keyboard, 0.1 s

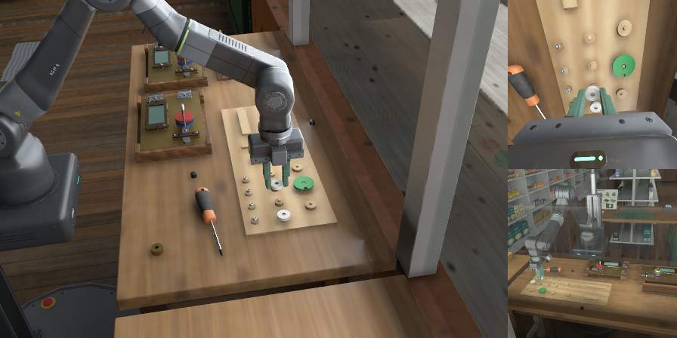R 17 755 930, 0 100 1, 99 0 15, 27. Base. Camera 815, -3 61 79, 100 4 0

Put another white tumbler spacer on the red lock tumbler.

> a11 r13 w14 x6
